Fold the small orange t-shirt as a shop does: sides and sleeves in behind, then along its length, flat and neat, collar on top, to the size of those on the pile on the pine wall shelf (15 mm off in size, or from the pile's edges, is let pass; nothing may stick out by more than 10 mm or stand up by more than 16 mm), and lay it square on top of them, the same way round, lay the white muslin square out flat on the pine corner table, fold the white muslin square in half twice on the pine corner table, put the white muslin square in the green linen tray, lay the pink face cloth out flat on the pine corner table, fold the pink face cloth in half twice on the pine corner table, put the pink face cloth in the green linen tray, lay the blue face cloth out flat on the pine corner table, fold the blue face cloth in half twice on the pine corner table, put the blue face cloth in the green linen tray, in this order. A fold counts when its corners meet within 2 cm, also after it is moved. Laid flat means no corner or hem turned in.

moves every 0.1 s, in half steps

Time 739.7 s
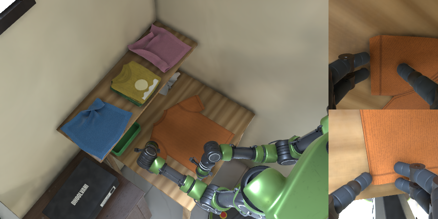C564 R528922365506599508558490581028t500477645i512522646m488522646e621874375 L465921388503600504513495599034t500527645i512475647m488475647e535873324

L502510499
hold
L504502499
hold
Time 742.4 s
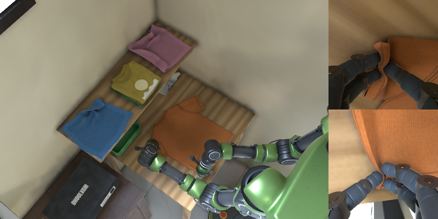C564 R529923367506599508558490581000t500491646i512506647m488506648e622874376 L466923391503600504513495599002t500509646i512489647m488492647e535873325

Rt500506499i500494499m500494499 Lt500495500i500506500m500507499
Rt500503499i500497499m500497499 Lt500494500i500506500m500507499
Rt500515493i500488494m500487494 Lt500499500i500506500m500507499
Rt500526484i500479488m500478488 Lt500499499i500507499m500504498
Rt500533477i500473483m500472483 Li500508499
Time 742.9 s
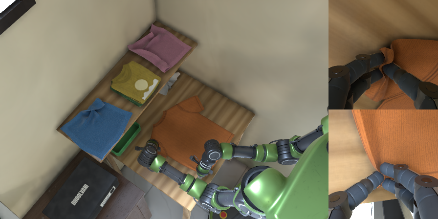C564 R529923367506599508558490581000t500493646i512504647m488504647e622874376 L466923391503600504513495599000t500509647i512494648m488494648e535873325

Rt500532478i500473484 Lt500485493i500511495m500513494
Rt500531479i500474485m500473484 Lt500473486i500518490m500522489
Lt500465477i500525483m500529483
Li500525484
Lt500467478i500525485
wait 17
L502500499
R504496501499500503500 L503494501498502501500
R504492501495500504500 L505486502497504503500
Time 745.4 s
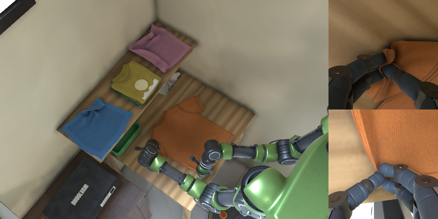C564 R529923367506599508558490581000t500494645i512504647m488504647e622874376 L466923391503600504513495599000t500507646i512495647m488495648e535873325

R505488502493500504500 L506480504497504503500
R505486502494500506500 L506474504497504503500
R505484502494500506500 L506474504497504503500
R505484502492500507500 L506474504497504503500
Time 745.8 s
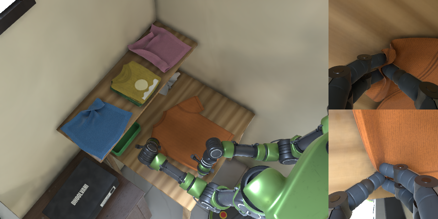C564 R529921367503600505558494581000t500494645i512504647m488504647e624874376 L466920391502600502515497599000t500507646i512495647m488495648e535872326

R503484503491500505500 L506474504497504503500
R503486501491500505500 L506474504497504503500
R503490501 L506480504496504501500
hold
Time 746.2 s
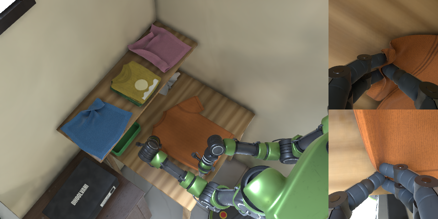C564 R530919368500600500558500581000t500494645i512504647m488504647e625875377 L467916392500600500518499598000t500507646i512495647m488495648e535872326

L503494501
hold
hold
R502494499499500503500 L505486502499504503500
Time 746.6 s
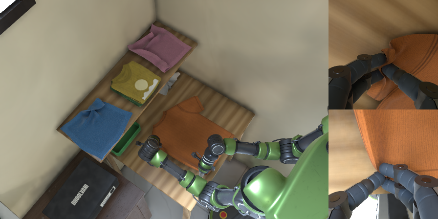C564 R530919368500600500558500581000t500494645i512504647m488504647e625875377 L467916392500600500518500598000t500507646i512495647m488495648e534872327

R504492499495500504500 L508472506495508504500
R505488502494500506500 L512462511494512506500
R508486506492500507500 L516456516492512507500
R510484509492500507500 L519456519489514506500
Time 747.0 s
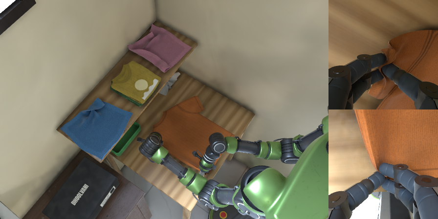C564 R530917368497600496558505581000t500494645i512504647m488504647e627875377 L468910394497600497524504597000t500507646i512495647m488495648e534872328

R510482511490500508500 L521454525489516506500
R513484513490500508500 L524454528487516506500
R513484514488500508500 L528454533487518506500
R513484514488500508500 L531456536487518506500
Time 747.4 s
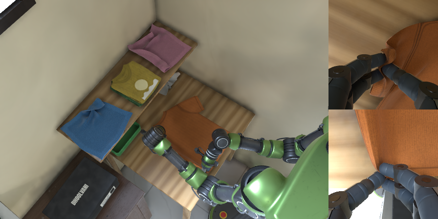C564 R531915370493599491558512581000t500494645i512504647m488504647e630876378 L472904398493599490532511594000t500507646i512495647m488495648e533870332

R515486518488500508500 L535458541487518506500
R517488518488500508500 L539462546485518507500
R517490520488500508500 L540466550485520505500
R520490521486500509500 L543472551485520505500
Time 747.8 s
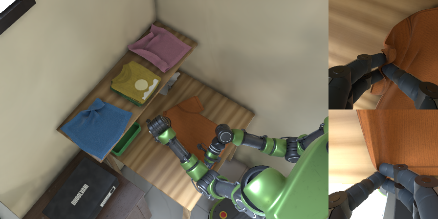C564 R533913373489598484557520580000t500494645i512504647m488504647e633876379 L477898405489598484541520589000t500507646i512495647m488495648e532868338

R520492523487500511500 L544478555485520505500
R522496526487500511500 L547486558485520505500
R522498528486500509500 L550492561483522506500
R523502530486500509500 L552500565483522506500
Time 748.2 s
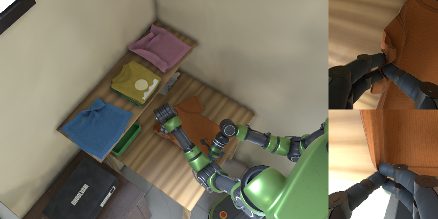C564 R536912377483596477556529578000t500494645i512504647m488504647e637877379 L484896414484596477550529582000t500507646i512495647m488495648e533865346

R525504530486500509500 L554506564482522504500
R524506528487500511500 L552514565484520503500
R522506526487500511500t500530480 L550520561484520503500
R521508525489500510500 L547526558484520503500
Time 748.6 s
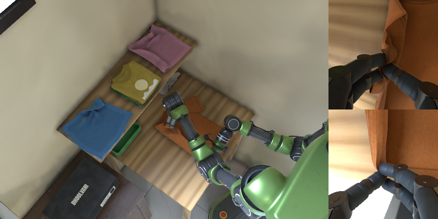C564 R540913381478593470554537575000t500494645i512504647m488504647e641877379 L492898424479593470558537572000t500507646i512495647m488495648e534862354

R518510523488500508500 L546530554482520504500
R518512521488500508500 L542536549482518502500
R515512520488500508500 L536540545484518501500
R514514516488500508500 L532544538484516501500
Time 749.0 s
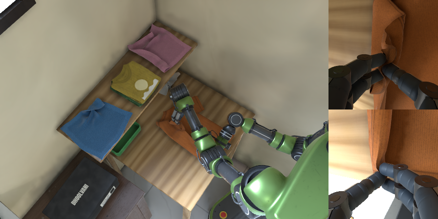C564 R542915385474589464552545573000t500494645i512504647m488504647e643878379 L498904432474589463564544562000t500507646i512495647m488495648e536857362

R513516513488500508500 L527546531485516501500
R510516511488500508500 L523544524485516501500
R509516508490500508500 L519544519485516501500
R506514506490500508500 L515544514485514501500
